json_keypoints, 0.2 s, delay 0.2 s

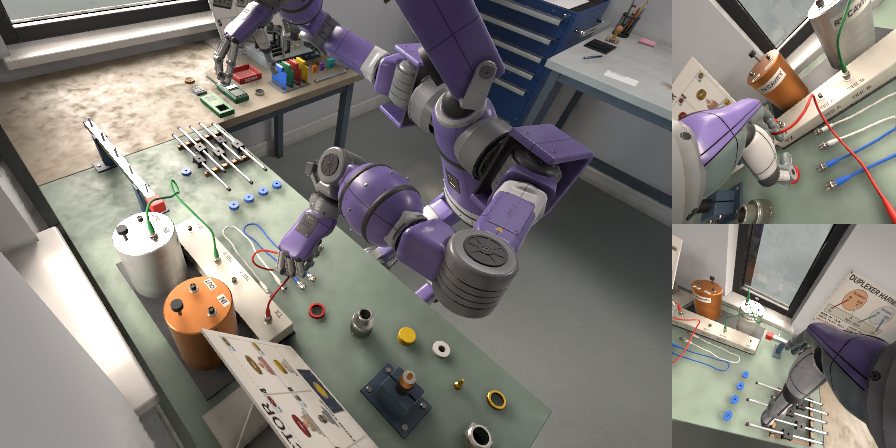R 472 -292 314, -2 13 -99, 99 14 0, 96, tips 15 -12 123, 21 106 124, 4 106 125, -13 107 122. L 512 97 99, -5 12 -99, -94 -34 0, 11, tips 18 -27 107, 18 -63 106, 6 -44 74, -10 -40 66. Base. Camera 713 503 720, -38 -57 -73, -88 45 11
{"right": {"points": [473.7, -308.1, 433.2, 414.2, -299.9, 314.3, 529.0, -283.9, 314.4], "thumb": [15.0, -12.0, 123.1], "index": [21.1, 105.7, 124.2], "middle": [4.0, 106.2, 125.3], "ring": [-12.5, 106.7, 121.6]}, "left": {"points": [517.3, 83.4, 218.1, 497.3, 92.0, 99.1, 526.3, 102.6, 99.0], "thumb": [17.5, -27.4, 106.7], "index": [18.5, -62.9, 105.6], "middle": [5.8, -43.5, 74.1], "ring": [-9.8, -40.2, 65.8]}, "base": [0.0, 0.0, 0.000]}

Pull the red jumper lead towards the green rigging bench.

{"right": {"points": [473.8, -307.8, 433.9, 414.3, -299.5, 314.8, 529.2, -283.4, 315.1], "thumb": [14.9, -11.9, 123.1]}, "left": {"points": [500.6, 44.9, 201.5, 465.8, 55.4, 86.0, 488.1, 78.1, 85.7], "thumb": [17.6, -27.2, 106.7], "index": [17.5, -63.9, 106.6], "middle": [6.9, -43.8, 74.4], "ring": [-9.9, -40.2, 65.9]}, "base": [0.1, 0.1, 0.000]}
